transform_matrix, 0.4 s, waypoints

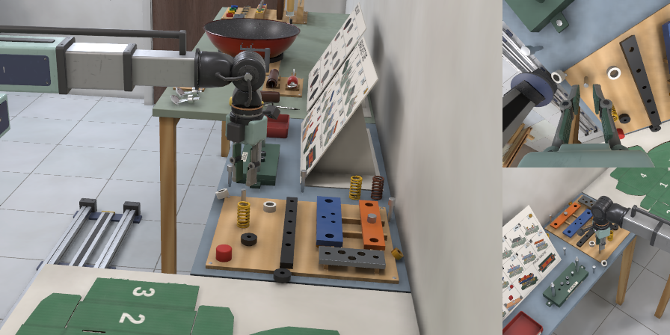R 720 47 875, 0 0 -100, 86 -51 0, 23. Camera 813 -1337 1487, -5 92 -39, 100 7 4
matrix: 0.512 0.859 0.001 0.720 0.859 -0.512 -0.001 0.047 0.000 0.001 -1.000 0.875; gripper: 0.023

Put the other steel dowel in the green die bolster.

matrix: 0.512 0.859 0.002 0.720 0.859 -0.512 -0.001 0.047 0.000 0.002 -1.000 0.840
